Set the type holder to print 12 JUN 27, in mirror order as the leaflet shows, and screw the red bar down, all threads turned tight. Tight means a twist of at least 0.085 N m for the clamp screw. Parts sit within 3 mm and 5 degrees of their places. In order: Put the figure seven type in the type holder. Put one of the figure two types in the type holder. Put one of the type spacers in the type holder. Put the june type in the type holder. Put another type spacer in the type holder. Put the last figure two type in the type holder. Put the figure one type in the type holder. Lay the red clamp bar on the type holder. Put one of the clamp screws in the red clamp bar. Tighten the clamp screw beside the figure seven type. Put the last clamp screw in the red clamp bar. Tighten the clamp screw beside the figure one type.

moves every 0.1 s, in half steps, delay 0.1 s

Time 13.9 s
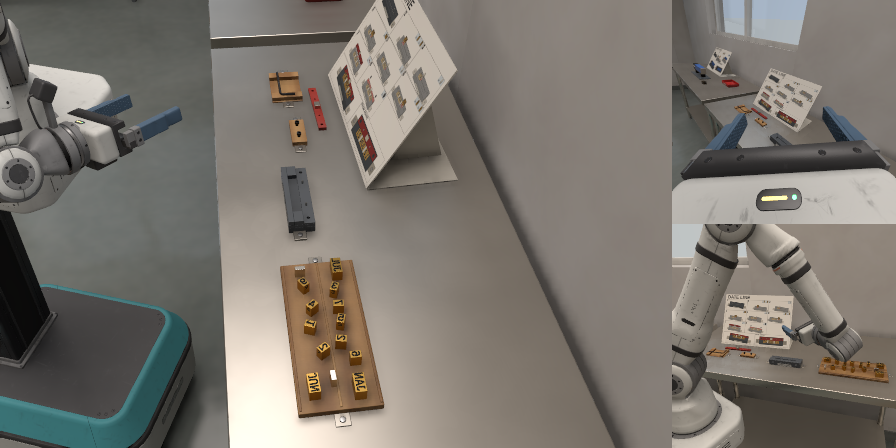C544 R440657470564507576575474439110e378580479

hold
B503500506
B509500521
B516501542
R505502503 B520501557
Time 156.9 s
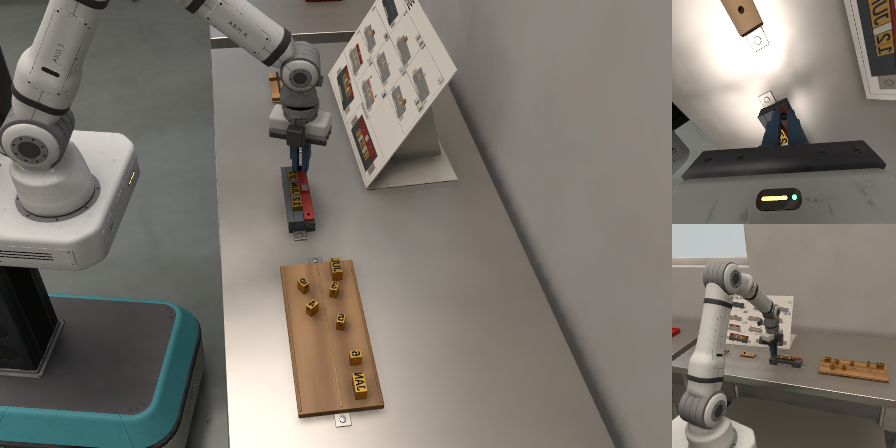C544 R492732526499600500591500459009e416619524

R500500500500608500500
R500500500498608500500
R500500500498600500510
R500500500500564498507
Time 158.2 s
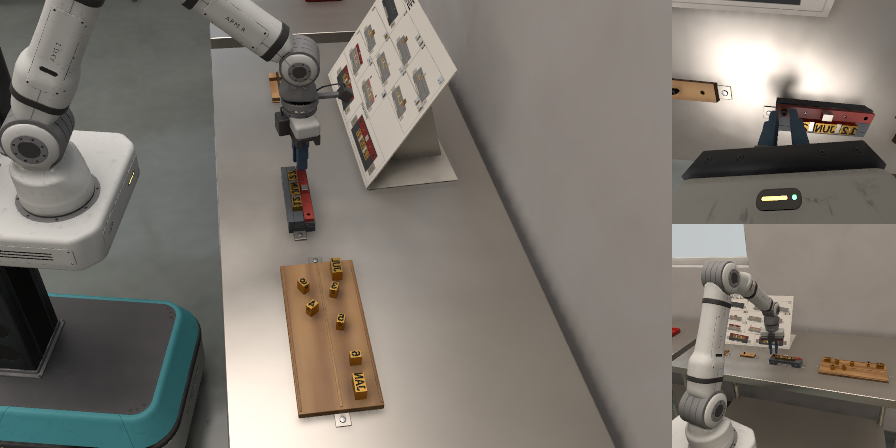C544 R492729526500600500539500408016e414619524

R500498500500388500500
R500500500500386500500
R500500500500386500500
R500500498500388500500
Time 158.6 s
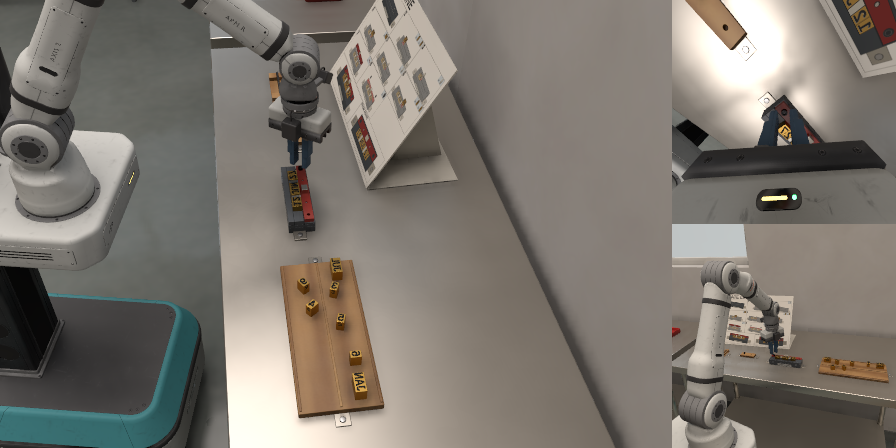C544 R492729526500600500594500465016e414619524

R500500498500388500500
R500500500500386502500
R500500500500386502500
R500500500500388500500
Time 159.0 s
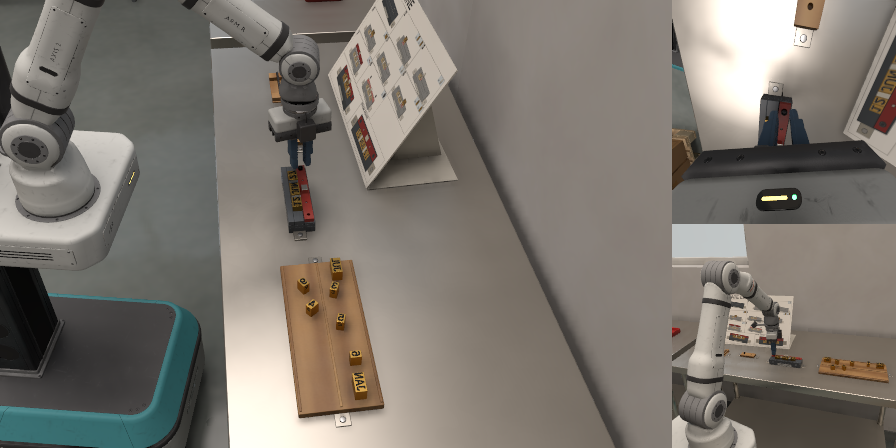C544 R492729525500600500589500546016e414619524

R500500500500388500500
R500498500500386500500
R500498500500386500500
R498500500500388500500
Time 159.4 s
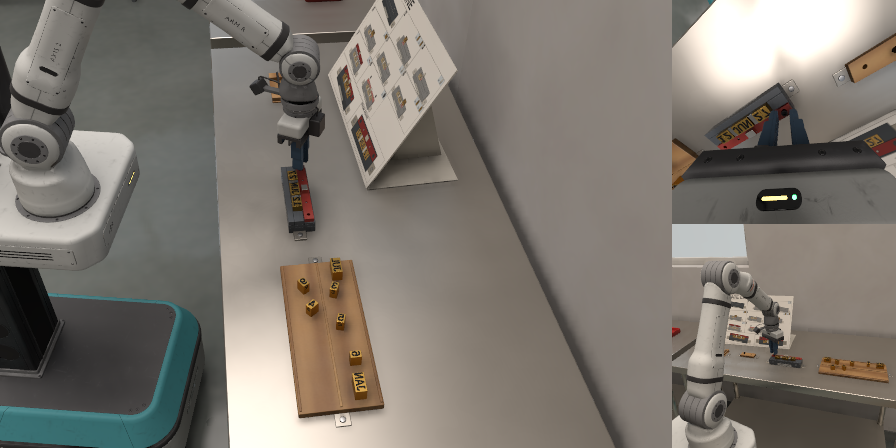C544 R492729525500600500514500599016e414618524

R498502500500396500500
R500512500500434500500
R500520500500474500500
R500516500
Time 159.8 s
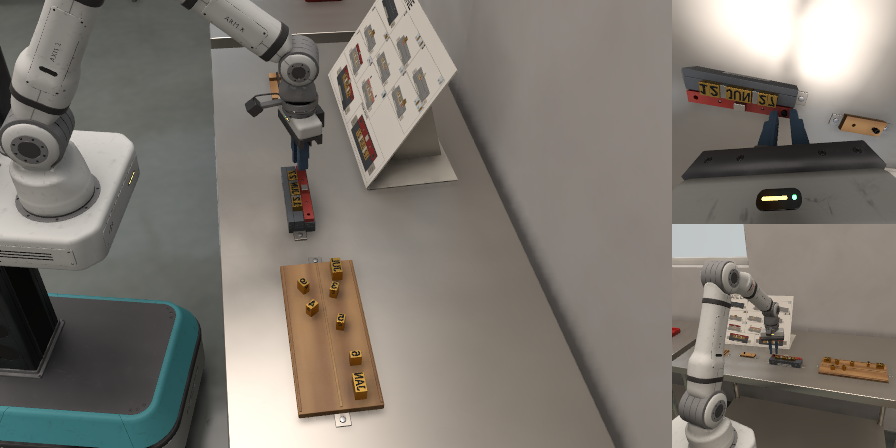C544 R492730525501600500457500590016e414619524

R500506500
hold
R500500500500502500484
hold
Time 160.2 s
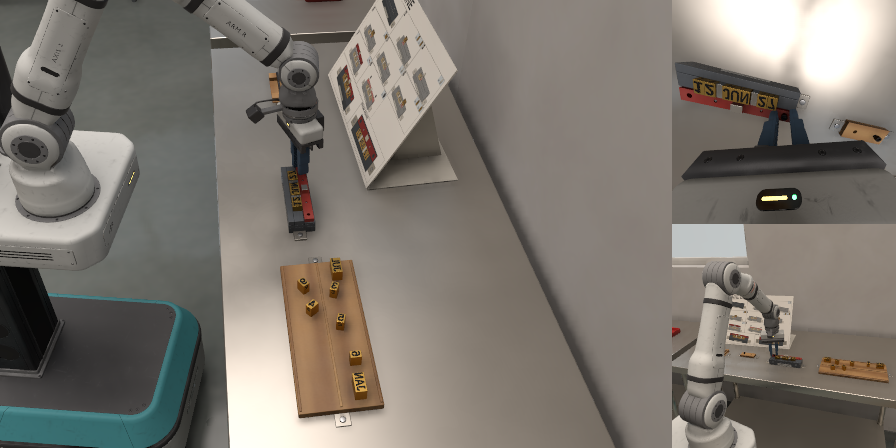C544 R492732525500600500455500589016e415619524

hold
hold
hold
hold
R500500500500546500500
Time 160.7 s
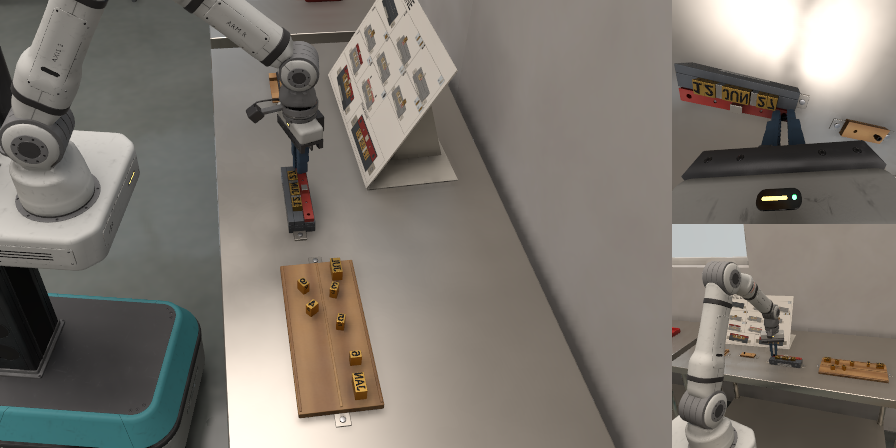C544 R492732525500600500456500590009e415619524

R500500500500592500500
R500500500500610500500
R500500500500612500500
R500500498500614500500
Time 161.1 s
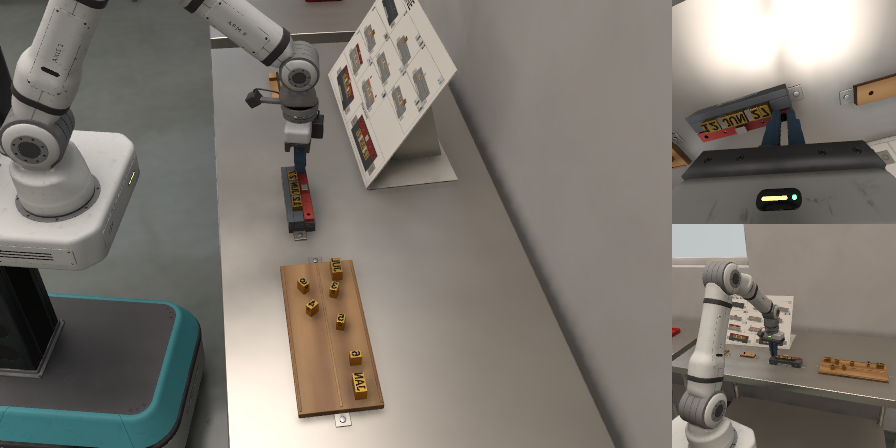C544 R492732526500600500528500596009e415619524

R500500498500614500500
R500500498500614500500
R498500500500614500500
R498500500500614500500
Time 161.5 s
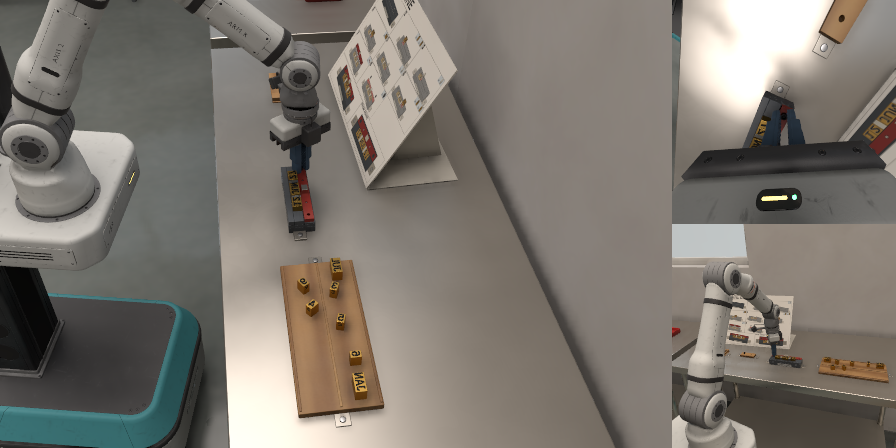C544 R492732525500600500585500553009e416619524

R498500500500612500500
R500500498500612500500
R498500500500606500510
R500500500500568500507
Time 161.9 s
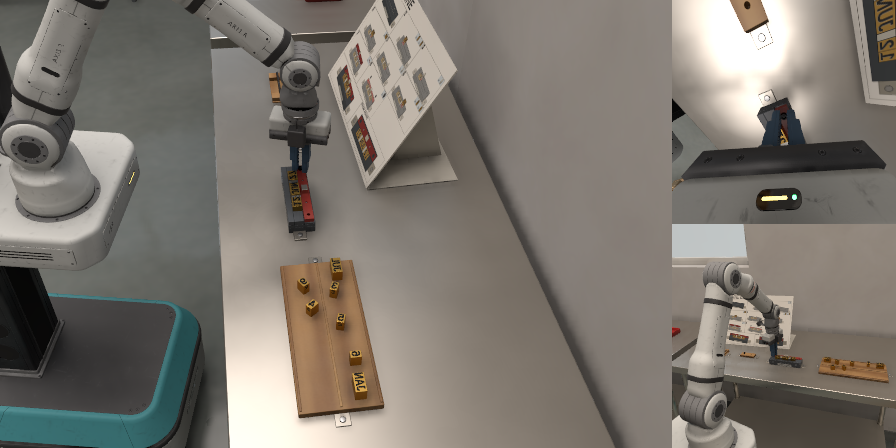C544 R492732525500600500594500465009e416619524

R500500500500526500500
hold
R500498500
R500488500
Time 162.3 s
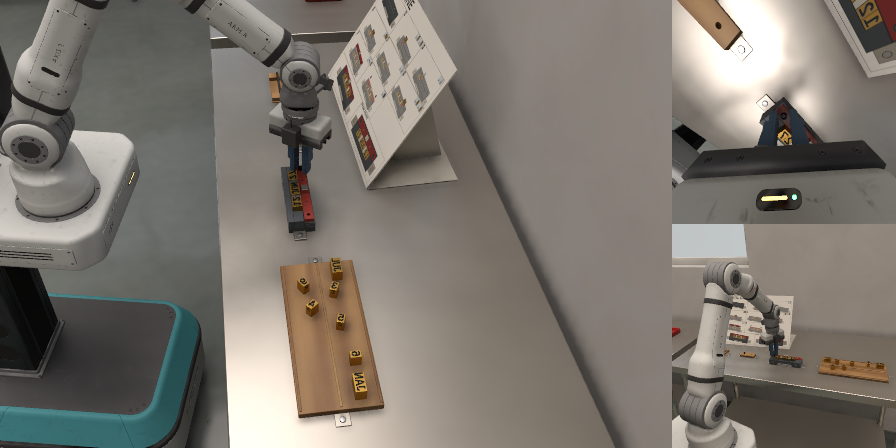C544 R492732525500600500589500454016e416619524

R500480500
R498482500
R498490500
R500496500
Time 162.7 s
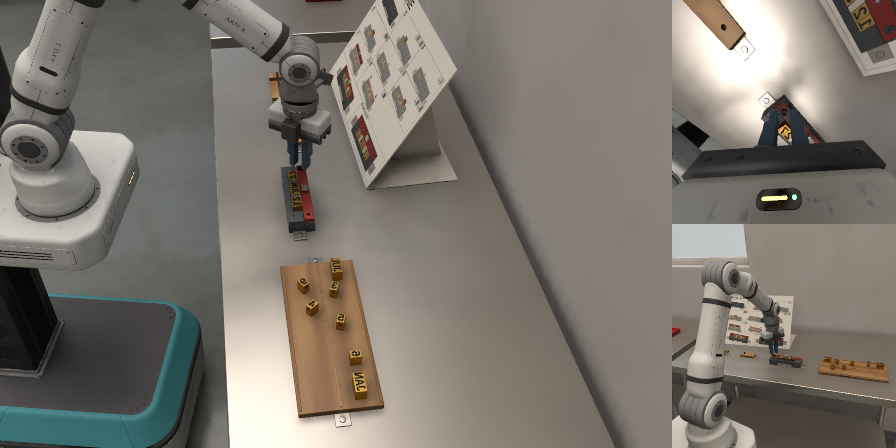C544 R491729525500600500589500454016e414619524

hold
R500498500
hold
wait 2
R500498500500454500504
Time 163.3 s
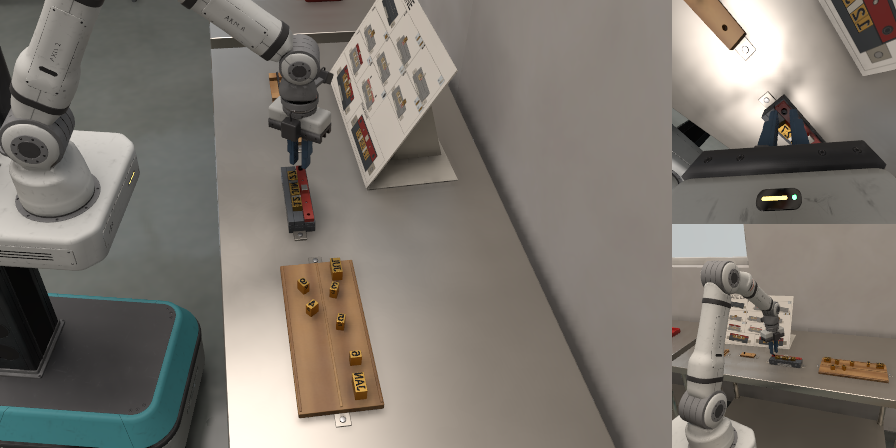C544 R492728525500600500589500455016e414618524

R500498500500408500500
R500498500500388500500
R500496500500386500500
R500496500500386500500
